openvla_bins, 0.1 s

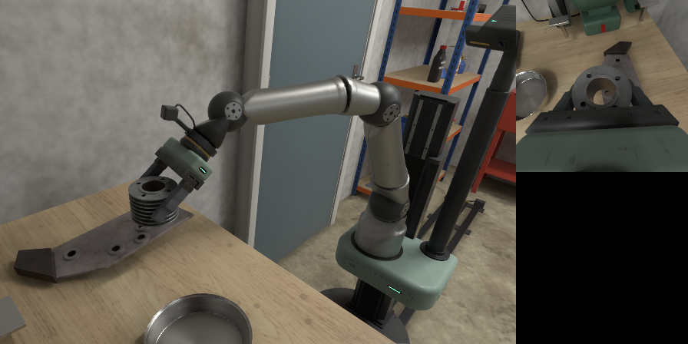R -199 55 625, -64 76 -13, -62 -40 67, 85. Base. Camera 471, 8 -89 -46

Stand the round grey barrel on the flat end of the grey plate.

122 125 139 128 131 129 174 128 128 128
